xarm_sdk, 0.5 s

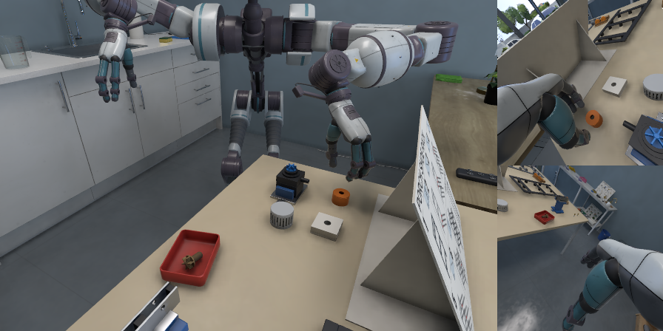R 593 -359 983, 0 0 -100, 100 0 0, 119, tips 21 -14 152, 30 130 154, 6 130 155. L 764 296 843, 0 1 -100, -80 -59 0, 51, tips 21 -22 153, 34 -94 154, 9 -94 154. Base. Camera 1468 123 1240, -86 -9 -50, -11 99 0
right.set_servo_cartesian([593.3, -358.9, 982.6, 180.0, 0.0, 90.0])
right.set_gripper_position(850)
right.move_thumb(21.3, -13.5, 151.9)
right.move_index(30.0, 129.6, 153.6)
right.move_middle(5.7, 130.2, 154.5)
left.set_servo_cartesian([764.4, 295.9, 843.2, -179.8, 0.2, -53.5])
left.set_gripper_position(364)
left.move_thumb(20.9, -22.3, 152.9)
left.move_index(34.0, -93.7, 154.2)
left.move_middle(9.0, -93.5, 154.4)
base.move(0.0, 0.0, 0.0)

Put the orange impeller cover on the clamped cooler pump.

right.set_servo_cartesian([593.5, -359.0, 982.4, 180.0, 0.0, 90.0])
left.set_servo_cartesian([786.7, 298.9, 789.0, -179.8, 0.2, -53.5])
left.set_gripper_position(338)
left.move_thumb(21.4, -25.3, 152.9)
left.move_index(33.5, -92.7, 154.2)
left.move_middle(9.0, -91.4, 154.4)
base.move(0.1, 0.1, 0.0)
